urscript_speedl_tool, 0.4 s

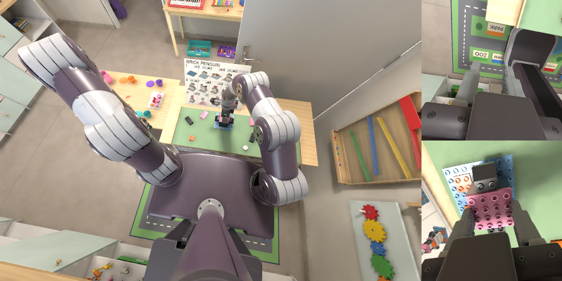R 93 801 474, 0 100 0, -18 0 -98, 57. L -334 689 293, 0 100 0, 99 0 -17, 36. Base. Camera 898, 0 93 36, 100 0 0

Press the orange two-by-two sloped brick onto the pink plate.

speedl(in_tool([0.000, 0.000, -0.011, 0.01, 0.00, -0.01]), a=5) # right
rq_move(72) # right
speedl(in_tool([0.000, 0.000, 0.000, 0.00, 0.00, 0.00]), a=5) # left
rq_move(158) # left
set_base([0.000, 0.000, 0.000])
